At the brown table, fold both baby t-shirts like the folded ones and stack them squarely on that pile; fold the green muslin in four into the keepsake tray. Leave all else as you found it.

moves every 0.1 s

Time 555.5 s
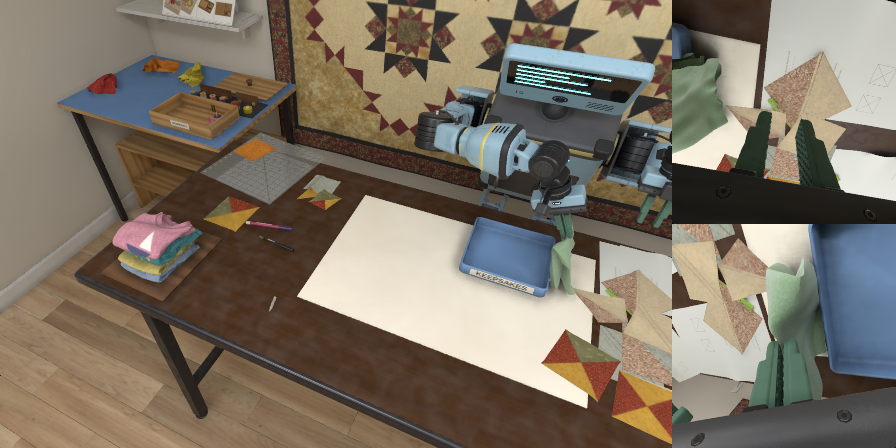C542 R642693446542589480420546538003e566656510 L687681445493599489589501454024e760659452

R484507508
R484507509
R485508508
R485508507e487502509
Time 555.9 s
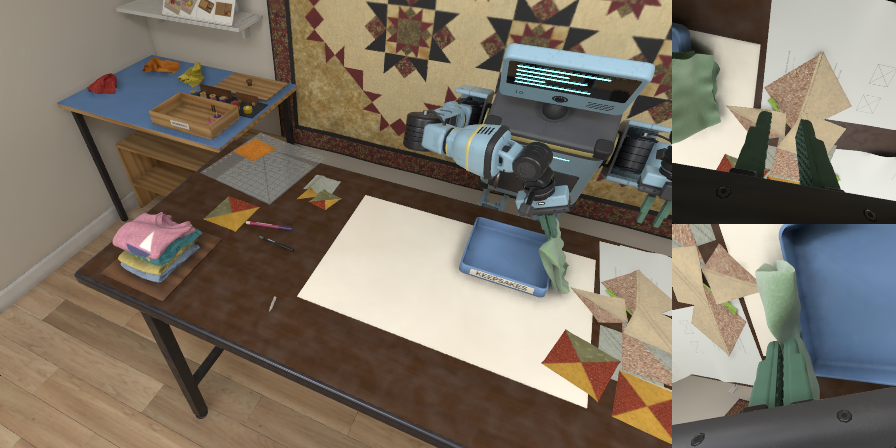C542 R635696449542589480420546538003e559658514 L687681445493599489589501454024e760659452

R486509506e488502509
R487509506
R487511507
R488509506
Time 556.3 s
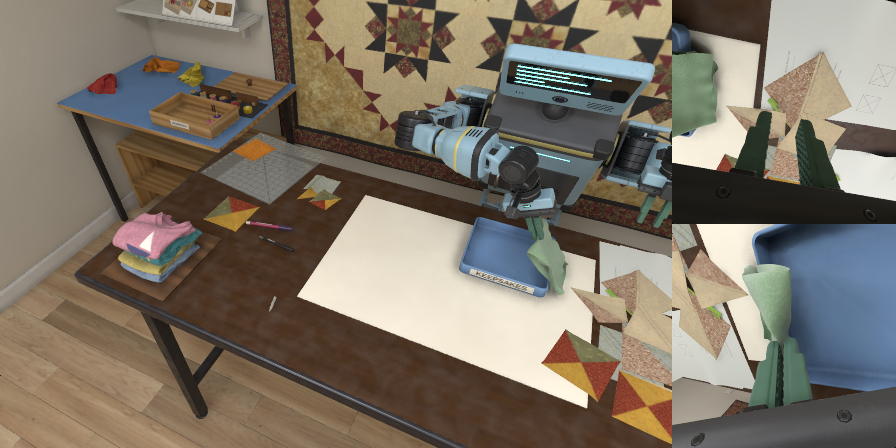C542 R629700452542589480420546538003e554659517 L687681445493599489589501454024e760659452

R493506504
R497502501
hold
hold
hold
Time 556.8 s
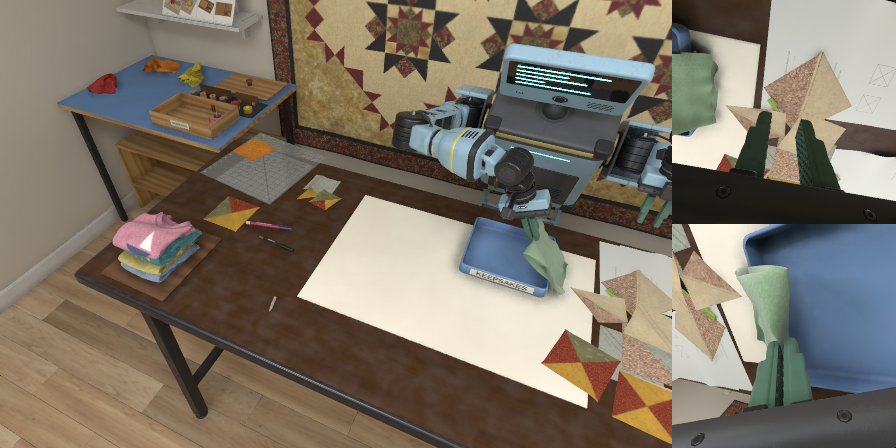C542 R628701453542589480420546538003e552660519 L687681445493599489589501454024e760659452

R495505503
R489509505
R487510506
R487510506
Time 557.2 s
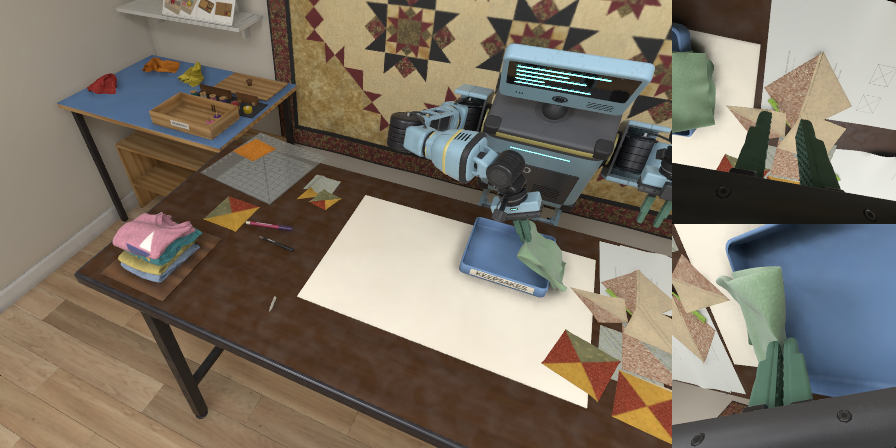C542 R624705455542589480420546538003e549662521 L687681445493599489589501454024e760659452

R488510506
R489510506
R489510506500500501500
R489510505
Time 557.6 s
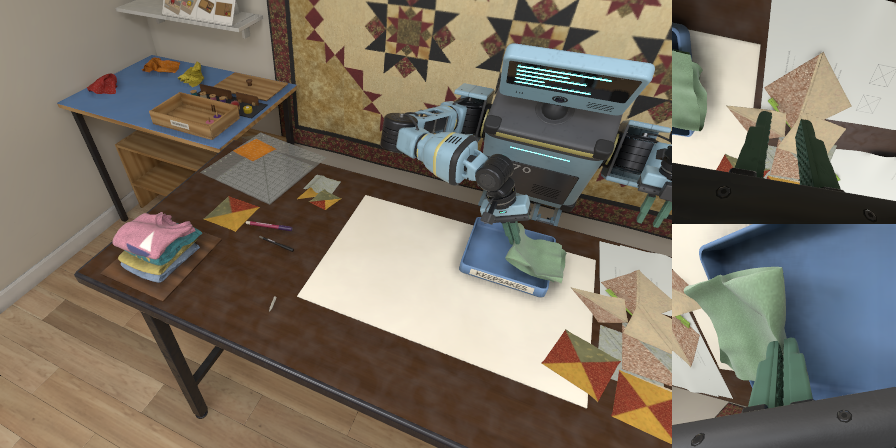C542 R619709457541589480420546538003e545665525 L687681445493599489589501454024e760659452

R489509505
R489509505501500500500
R489509505
R491509505
